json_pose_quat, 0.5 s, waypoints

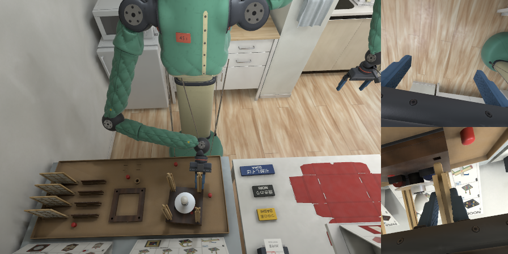R 625 30 104, 91 -6 -42, 7 100 0, 21. L 150 848 316, 0 0 -100, 0 -100 0, 110. Base. Camera 983 24 1146, -57 -4 -82, -2 100 -3
{"right": {"position": [0.625, 0.030, 0.104], "rotation": [0.540, 0.031, 0.841, -0.018], "gripper": 0.021}, "left": {"position": [0.150, 0.848, 0.316], "rotation": [0.001, 1.000, 0.000, -0.001], "gripper": 0.110}, "base": [0.000, 0.000, 0.000]}

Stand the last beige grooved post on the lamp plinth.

{"right": {"position": [0.624, 0.030, 0.092], "gripper": 0.000}, "left": {"position": [0.150, 0.848, 0.315], "rotation": [0.001, 1.000, -0.001, -0.001]}}
